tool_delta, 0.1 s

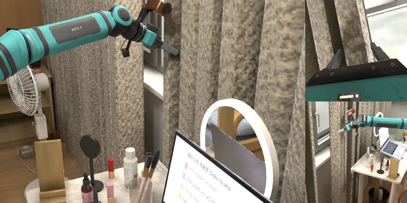R 54 365 1415, 78 51 36, -42 0 91, 84. Camera 1545, 0 37 93, 100 0 0

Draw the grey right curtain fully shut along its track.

R500544500500500500494
